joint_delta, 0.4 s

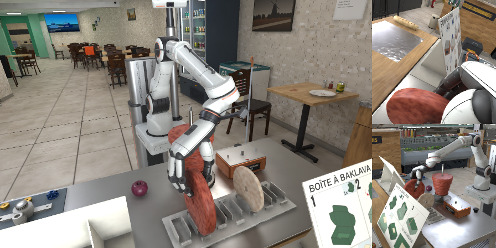R joints 1 28 82 -65 77 93, 741 -147 149, 26 -2 -96, -6 -100 1, 24, tips 22 44 176, 29 90 178, 5 89 178, -18 88 172, -39 88 155. Torso joints 468. Camera 1181 -394 571, -82 41 -40, 46 88 -4

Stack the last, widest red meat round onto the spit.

R510440460523584391485t503529490i500486495m500490497r500495498
